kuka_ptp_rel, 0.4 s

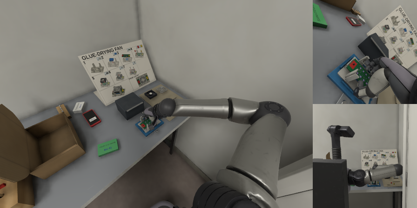R joints 123 72 51 125 -113 -47 47, 471 -178 21, 2 3 -100, 96 27 3, 22, tips 14 16 90, 14 61 91, 5 38 53, -8 36 47. Torso joints 636. Base. Head -27 44. Camera 120 -39 513, 64 -33 -69, -46 -89 0

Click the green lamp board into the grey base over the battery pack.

PTP_REL {A1 1.40, A2 0.47, A3 0.51, A4 0.41, A5 1.69, A6 -1.24, A7 -1.02}
GRIP(26.4)
SET_thumb({thumb_x -0.3, thumb_y -9.7, thumb_z 0.9})
SET_index({index_x -2.3, index_y 12.5, index_z 1.7})
